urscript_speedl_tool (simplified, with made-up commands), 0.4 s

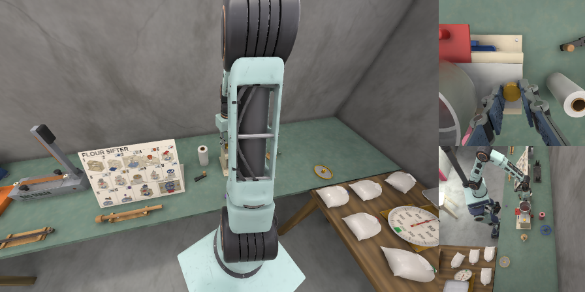R 37 546 528, 0 100 1, -89 0 -46, 24. Base. Camera 728, 0 73 69, 100 0 0

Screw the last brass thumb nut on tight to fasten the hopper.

speedl(in_tool([0.000, 0.000, 0.001, 0.00, 0.01, -1.38]), a=5)
rq_move(182)
set_base([0.000, 0.000, 0.000])
